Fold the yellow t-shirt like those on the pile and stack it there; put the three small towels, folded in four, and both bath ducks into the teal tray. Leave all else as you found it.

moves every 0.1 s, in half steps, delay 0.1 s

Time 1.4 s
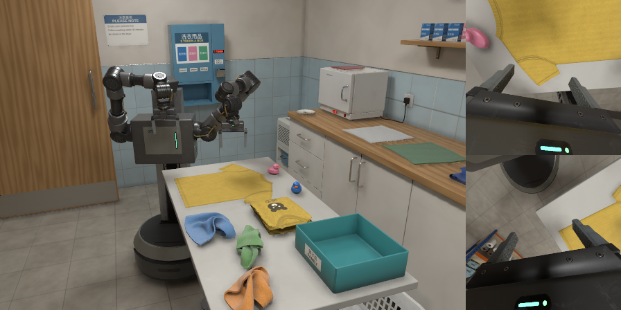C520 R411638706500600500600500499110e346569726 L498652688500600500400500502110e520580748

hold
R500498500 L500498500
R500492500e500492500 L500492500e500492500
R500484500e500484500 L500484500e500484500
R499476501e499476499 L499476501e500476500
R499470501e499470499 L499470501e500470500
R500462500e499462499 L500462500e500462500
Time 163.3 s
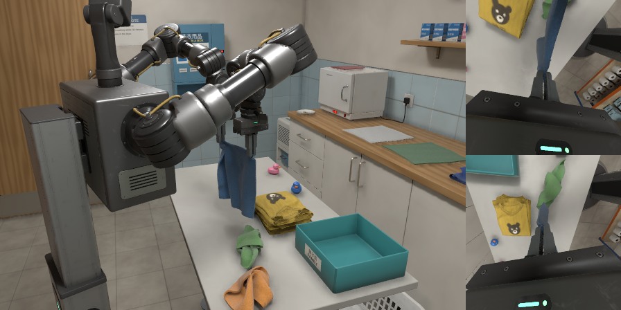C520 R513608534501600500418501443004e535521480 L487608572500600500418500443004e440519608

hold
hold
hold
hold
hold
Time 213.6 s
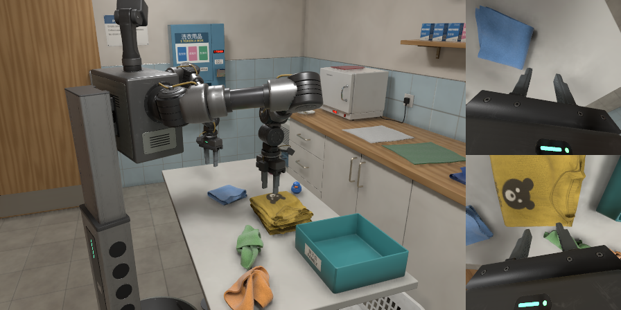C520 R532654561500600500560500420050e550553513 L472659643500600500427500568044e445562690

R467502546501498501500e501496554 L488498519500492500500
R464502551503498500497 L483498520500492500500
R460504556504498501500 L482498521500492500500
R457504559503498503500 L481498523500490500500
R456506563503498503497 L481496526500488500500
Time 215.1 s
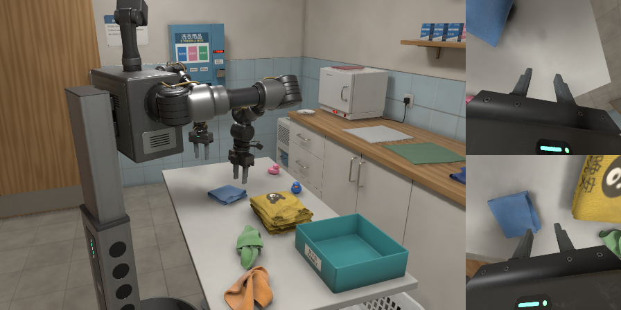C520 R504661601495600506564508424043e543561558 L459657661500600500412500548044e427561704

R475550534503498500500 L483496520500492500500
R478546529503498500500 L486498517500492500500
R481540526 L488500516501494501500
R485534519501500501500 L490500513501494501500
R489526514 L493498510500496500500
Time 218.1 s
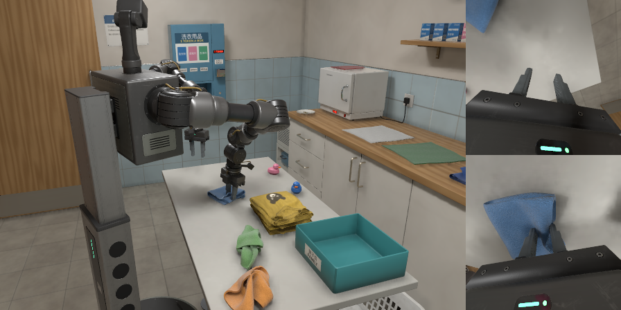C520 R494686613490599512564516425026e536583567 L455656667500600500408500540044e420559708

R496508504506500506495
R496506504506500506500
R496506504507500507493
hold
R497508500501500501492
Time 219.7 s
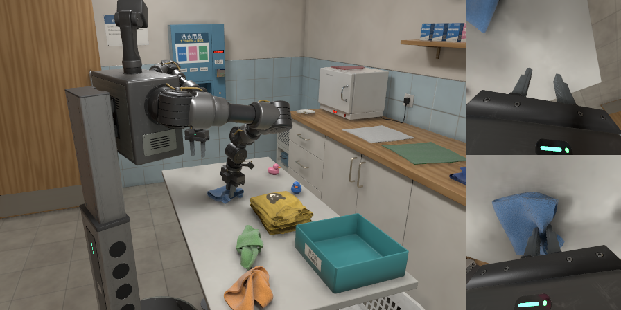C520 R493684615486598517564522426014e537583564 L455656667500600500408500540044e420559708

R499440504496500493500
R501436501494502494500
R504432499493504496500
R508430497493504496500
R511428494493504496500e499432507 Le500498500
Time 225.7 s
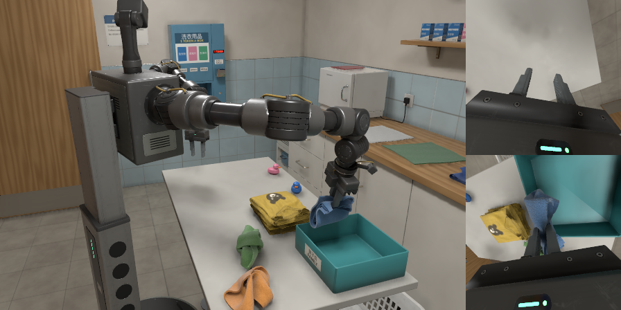C520 R577641509491595529529531409013e531559460 L455656667500600500408500540044e420559708

hold
R499504499
R500510494
R500518492
R500522489
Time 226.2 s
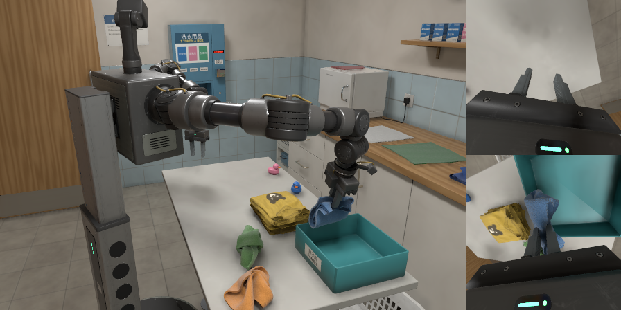C520 R577642508491595529529530409013e531560460 L455656667500600500408500540044e420559708

R500526489499500499500
R501528487
R501532487499500499500
R500536489499502499500
R498542493
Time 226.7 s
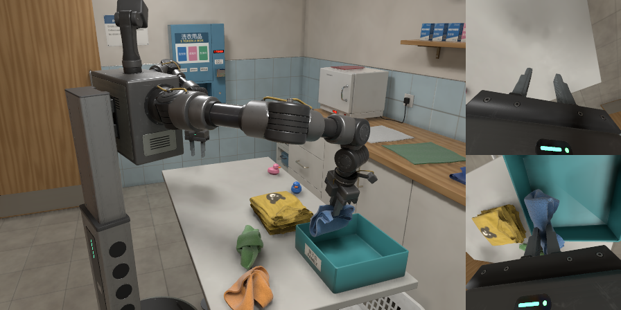C520 R577648506491596528529529409013e531561460 L455656667500600500408500540044e420559708

R497542497
R499544501503500500500
R496546504504500501500
R497548506506500503500
R497546506507500501500
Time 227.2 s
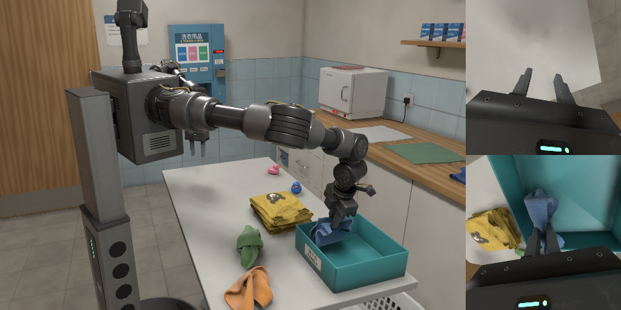C520 R577659505491595528529530409013e532565462 L455656667500600500408500540044e420559708

R497546506507502501500
R499544501
R501544496
R504542490499500499500
R504540484496500499500
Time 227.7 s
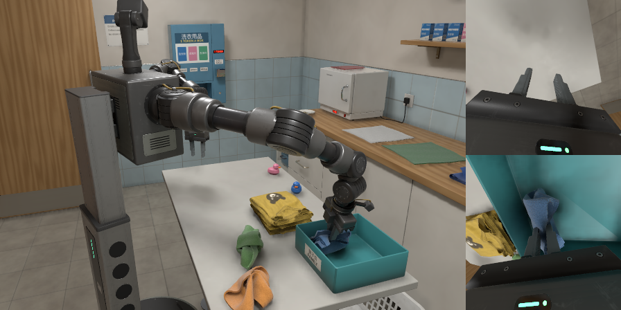C520 R576669506490594532528534410013e534569464 L455656667500600500408500540044e420559708

R505538483496500499500
R504534482494500497500
R505530483494500497500
R504526482491500497500
R505524483491500497500
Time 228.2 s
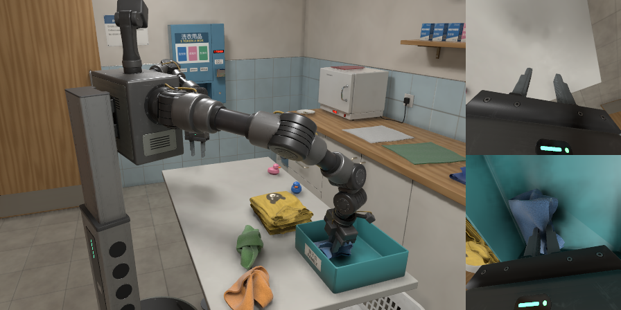C520 R577679502491596528529530409013e536573468 L455656667500600500408500540044e420559708

R504520487491500497500
R504516490
R504512493496502499500
hold
hold
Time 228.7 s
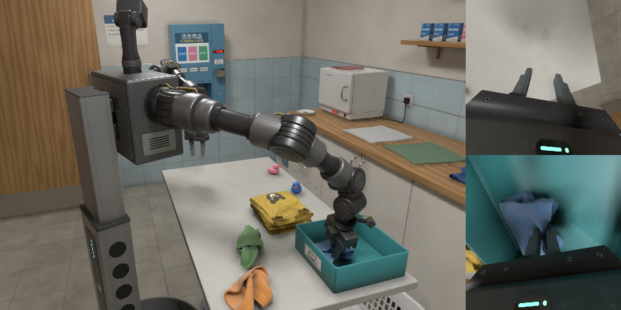C520 R578683499492597524529525408012e537574469 L454656667500600500408500540044e420559708

hold
R503506494497500500510
R503504494497500500514
R504504490
R503506489496500499516
R503506489
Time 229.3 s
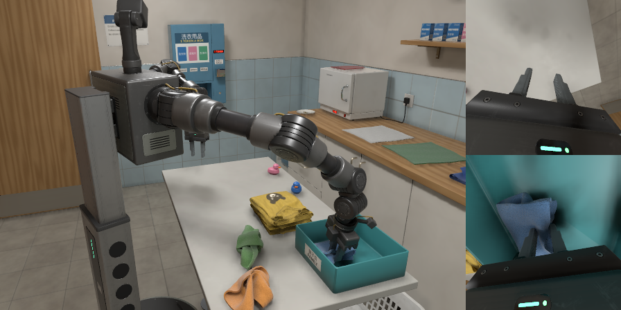C520 R579683498493597523529524407033e537574469 L455656667500600500408500540044e420559708

R501504490496500499509
R503504489496500499500
R504504490496500499508
R504504487
R503504489496500499509
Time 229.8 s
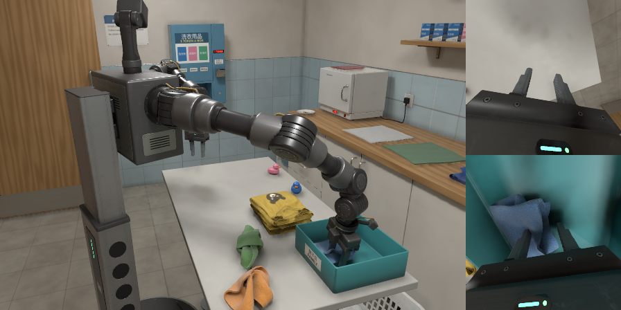C520 R580684496494598521530522407053e537574470 L455656667500600500408500540044e420559708

R503504486
R503502489496500499500
R503494491
R501486493496500499500
R501474496496500499500e491492486
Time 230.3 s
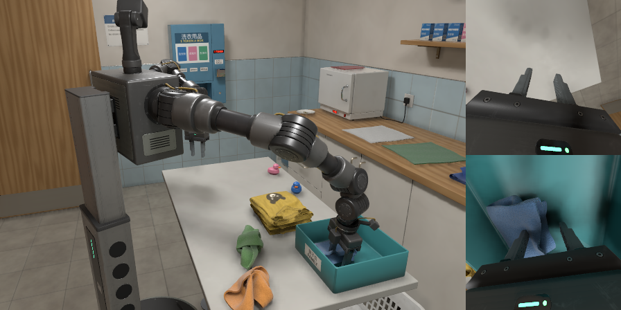C520 R580683494494598519530519406062e537574469 L455656667500600500408500540044e420559708

R500464500494500497500e493492482
R499458501493500499500e494486486
R499452504491500497500
R497448506491500497500
R494446506491500497500
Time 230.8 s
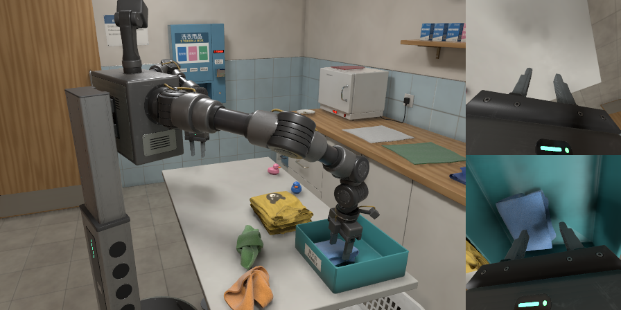C520 R580675493496599514530515406062e535571466 L455656667500600500408500540044e420559708

R489446506490500499500
R485448507490500499500
R480450512491500497500
R478454512491500497500
R478458512491498497500
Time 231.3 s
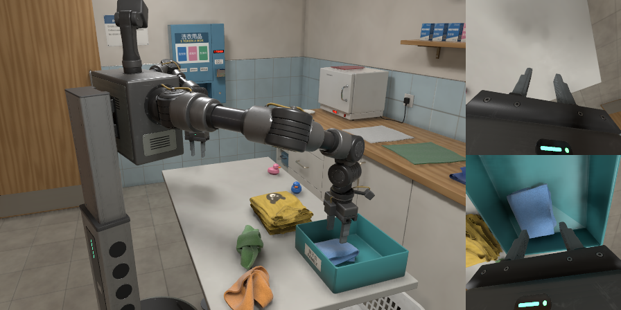C520 R577661496499600506530506405062e532566462 L455656667500600500408500540044e420559708

R480464509493500499500
R483472509493500499500
R486480506
R492488506
hold
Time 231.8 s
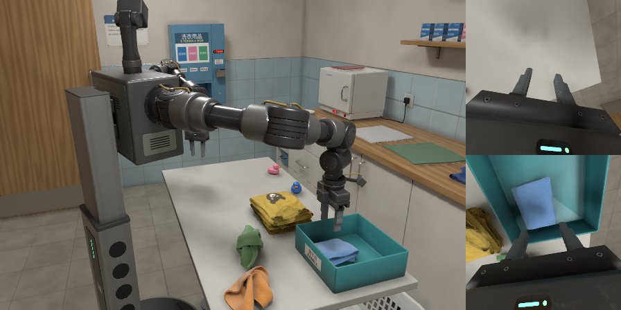C520 R573654498500600500530500405062e531564460 L455656667500600500408500540044e420559708

hold
hold
R501502499499504501500e503492503
R503500497501508501500
R503500497503514503500
R504500496504518504500
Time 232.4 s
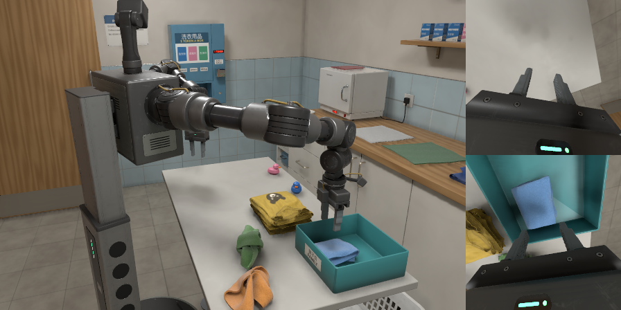C520 R573654498500600501527501404062e531563460 L455656667500600500408500540044e420559708

R506502494504520504500
R507502493504522504500
R507502493504526504500
R507502493506528506500
R508502491507532504500
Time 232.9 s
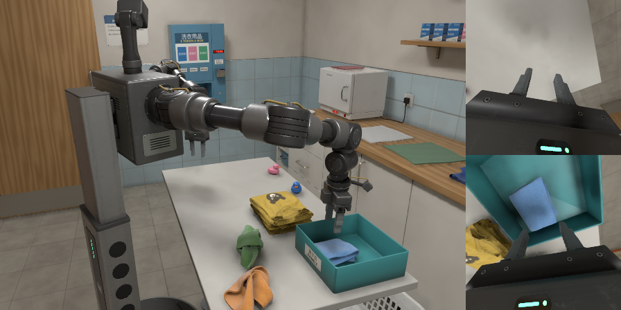C520 R574654496497600504511505401062e531563460 L455656667500600500408500540044e420559708

R508504491507532504500
R510504490506534506500
R510504490507536507500
R510504490507538507500
R508504491509538506500
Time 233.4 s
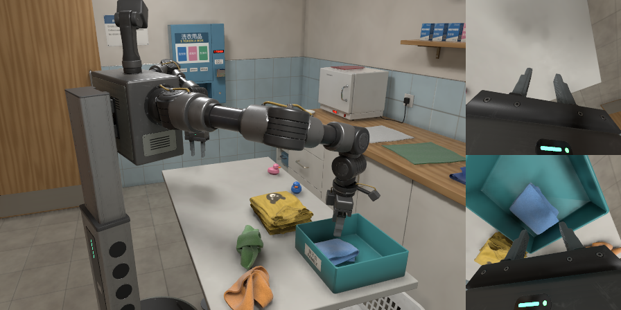C520 R577655494494599512479511403062e530564459 L455656667500600500408500540044e420559708

R508504491509538506500
R507506490509540508500
R507506487509540511500
R507504490507538513500
R507504490506536514500
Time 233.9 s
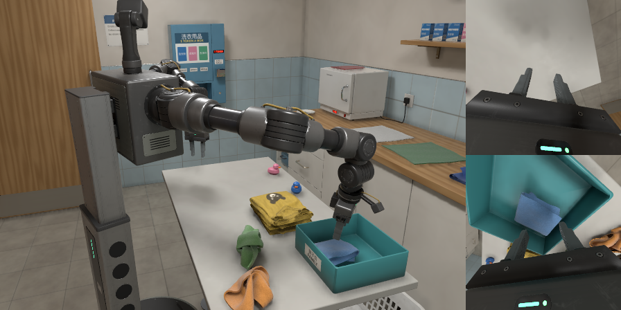C520 R579656491493597522448515416062e529566458 L455656667500600500408500540044e420559708

R506504491504536515500
R504506490504536515500
R506506491506534514500
R506506491507534513500
R506506491506532511500
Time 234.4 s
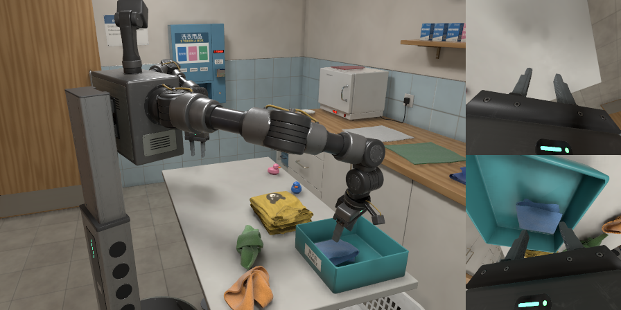C520 R580658489488595529424510436062e531567460 L455656667500600500408500540044e420559708

R503506491504530513500
R501504493504528513500
R503504494503526511500
R503504494504524510500
R503504494503522508500
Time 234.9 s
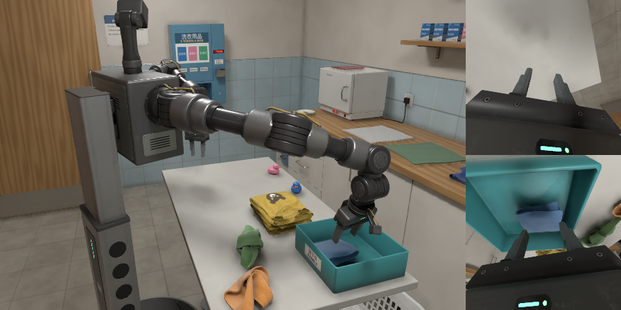C520 R581659487487593535411505455062e532569462 L455656667500600500408500540044e420559708

R501504496504518507500
R503502497503514506500
R501502499501512504500
hold
hold
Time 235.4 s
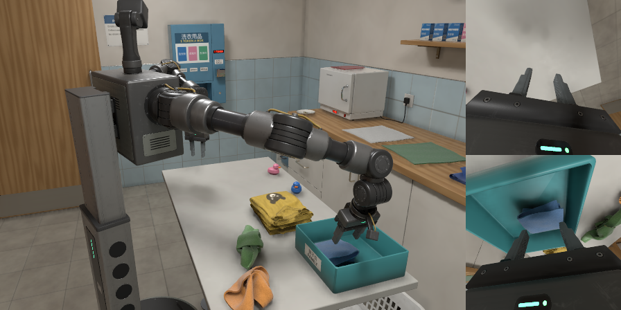C520 R581660486487591540405500469062e532570462 L455656667500600500408500540044e420559708

R499500499
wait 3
R500500500500496500497
R500500500500492497495e503492503
R500500500500488494500
R500500500498486493496
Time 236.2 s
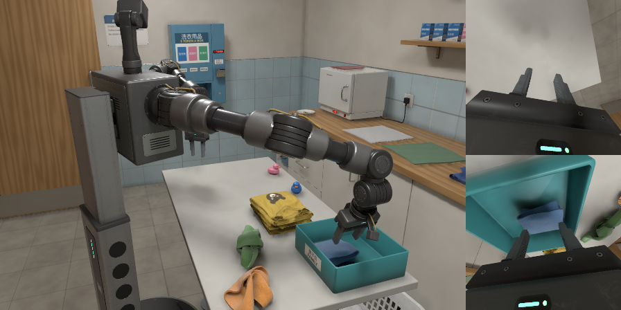C520 R581660486487591540406501467057e533570463 L455656667500600500408500540044e420559708

R500502500497482492500
R500502500497478492495
R500504500498474490500
R500504500497472489495
R500504503497470489500
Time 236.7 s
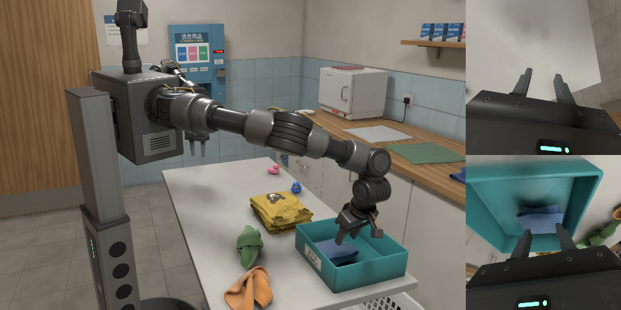C520 R581660486487592536411505454048e533569463 L455656667500600500408500540044e420559708

R500504503497470489494
R500506503497468486500
R500508500497466486494
R499508501497464486500
R500508503497464486493
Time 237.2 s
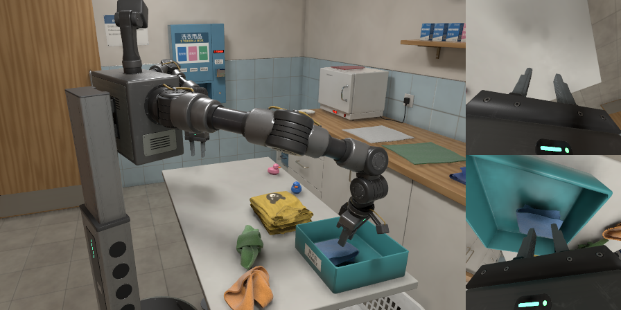C520 R582662487488595530429513431031e533568463 L455656667500600500408500540044e420559708

R501510504496464485500
R501510504496464485495
R499510504497462486500
R499510504497462486500
R499512504496462487500
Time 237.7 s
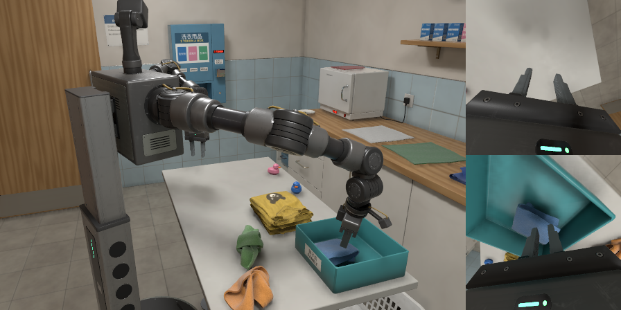C520 R582664488491597524456518412019e533568462 L455656667500600500408500540044e420559708

R499512504496462490495
R499512507494462492500
R499514507494464492500
R499514507497466492500
R499514507497466492496
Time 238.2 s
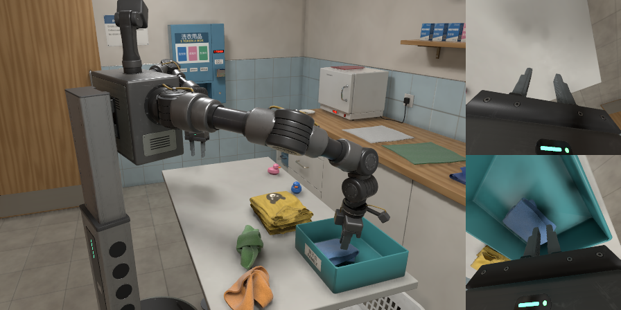C520 R582667489493598517487516402014e533568464 L455656667500600500408500540044e420559708

R499514507496468493500
R497514509496470493500
R497514509497474494500
R499512507497476494500
R499512504497478494500
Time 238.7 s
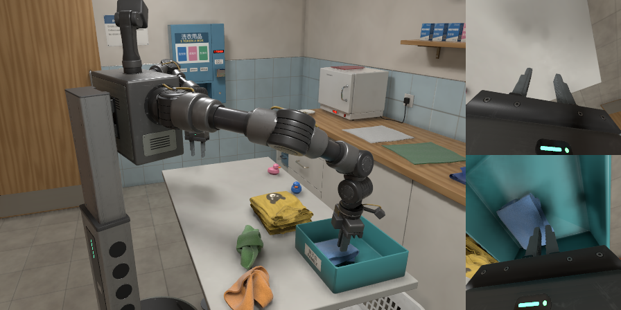C520 R581671491495599513514514402010e535569465 L455656667500600500408500540044e420559708

R499510504497482494503
R499508504499484496503
R499506504499488499496
R499508504499494499500
R497512506499498499500
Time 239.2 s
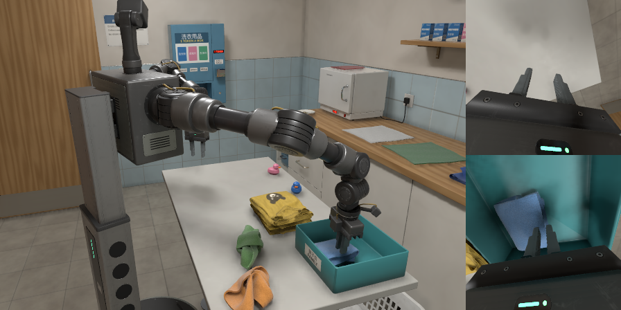C520 R581673492497599510529511405012e535569466 L455656667500600500408500540044e420559708

R497518509
R496524510
R497528511
R495530511499500499500
R496528513
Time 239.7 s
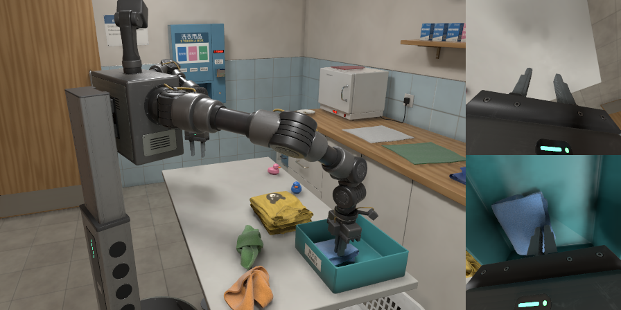C520 R580678494497599510530510405006e536572468 L455656667500600500408500540044e420559708

R495528511
R497522509
R497518506
R499512504
R499510504499500501500
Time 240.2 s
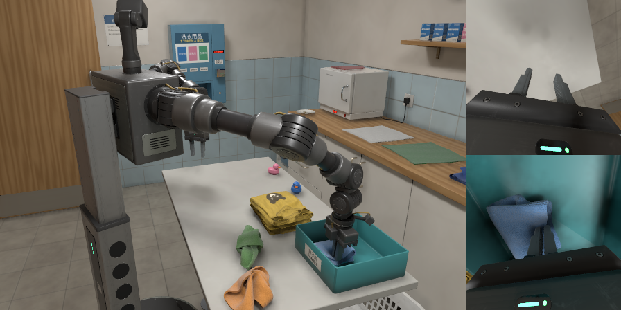C520 R579684496498600509530509405005e537574470 L454656667500600500408500540044e420559708

hold
hold
hold
R499508507500500500509
R496508510500500500518
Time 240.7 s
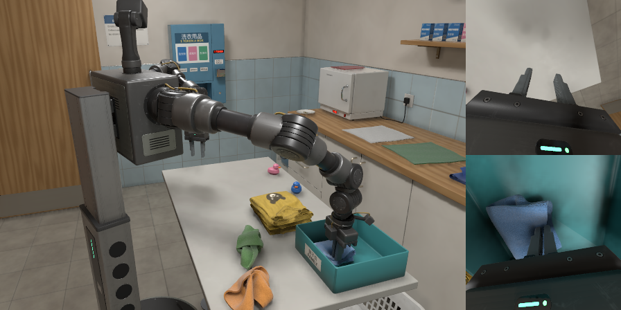C520 R579684496497600508530509405005e538574471 L454656667500600500408500540044e420559708

R496508513
R496506516500498500527
R495506520
R495506523501498501529
R495506520
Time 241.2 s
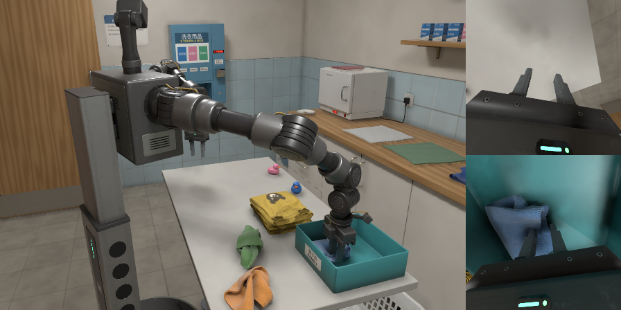C520 R579684498498600508530508405034e538574471 L455656667500600500408500540044e420559708

R496504518501500501510
R496504518
R496502518500500500510
R495502517
R495502517500500500510
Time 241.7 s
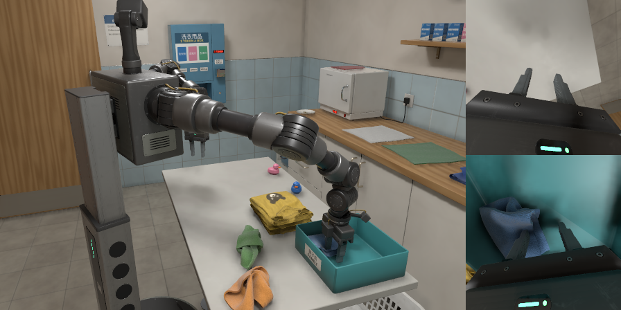C520 R578684501497600508530508405058e538574472 L455656667500600500408500540044e420559708

R495502517
R496502516500500500510
R496502516
R495502514500498500509
R495502514
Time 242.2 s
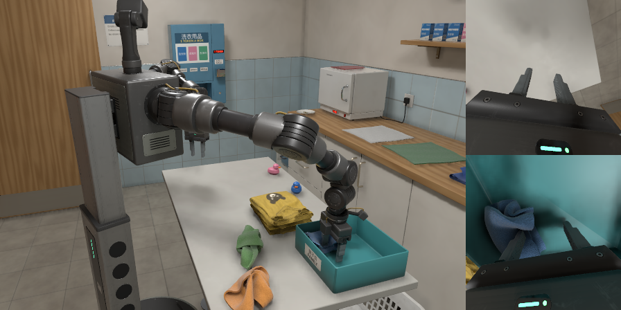C520 R577684504498600508530508405083e539574473 L455656667500600500408500540044e420559708

R495500514
R496492510
R497484506
R499474501
R501466499499500499500
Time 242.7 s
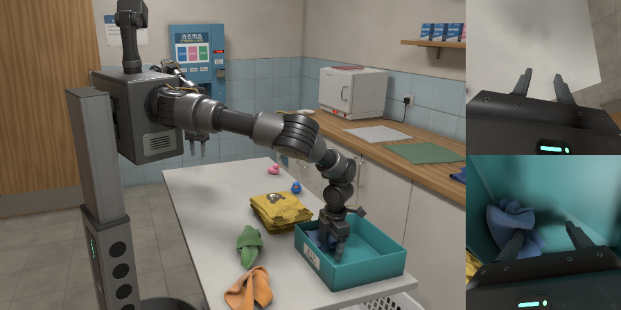C520 R576682505498600508530508405085e539574472 L455656667500600500408500540044e420559708

R501458496
R503454494497500500500
R504450493494500500500
R504450493494500500500
R507450496494500497500e498474493
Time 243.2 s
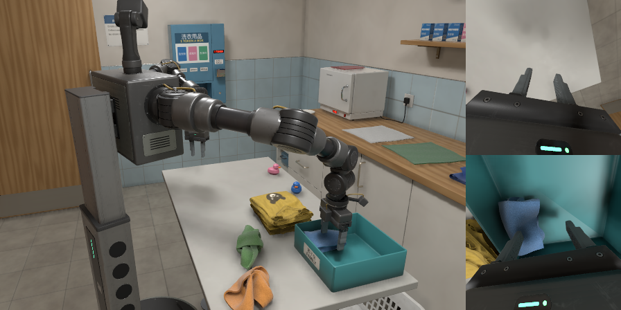C520 R577671504498600506531506405085e537569469 L455656667500600500408500540044e420559708

R508452494494500497500
R510456496493500499500
R510462496
R508470497496500499500
R507478498
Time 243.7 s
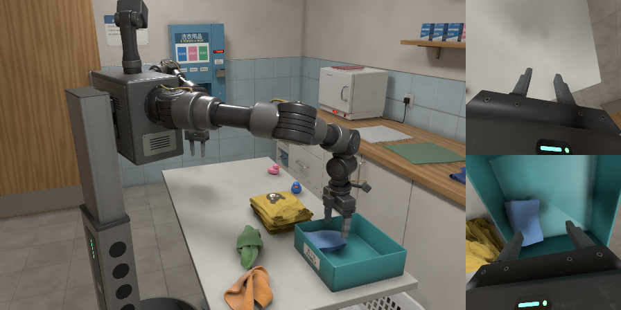C520 R579661503500600502531502405085e537564468 L455656667500600500408500540044e420559708

R504488499497500500500
hold
hold
hold
R497506500507500501495
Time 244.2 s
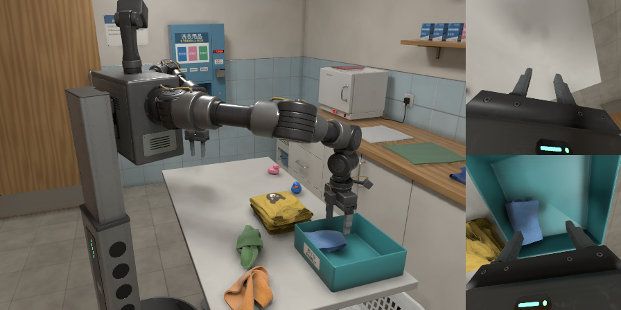C520 R580659503500600500530500405085e537563469 L455656667500600500408500540044e420559708

R496512499513500504486
R496520496521500507500
R496526496527500510487
R494532494534500511500
R491534494538500512488
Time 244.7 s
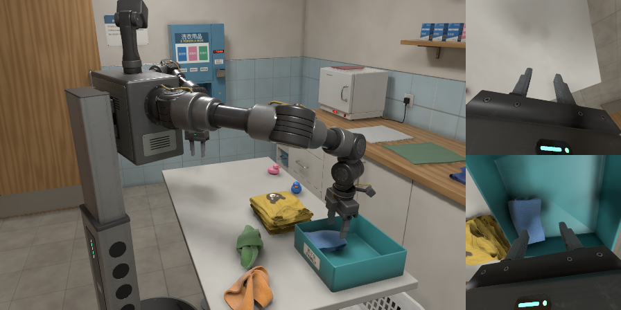C520 R579663502495599515530516406061e535566466 L455656667500600500408500540044e420559708

R491534494538500512500
R491532494538500512492
R494530494537500511500
R494526494533502509495
R496522496526502508500
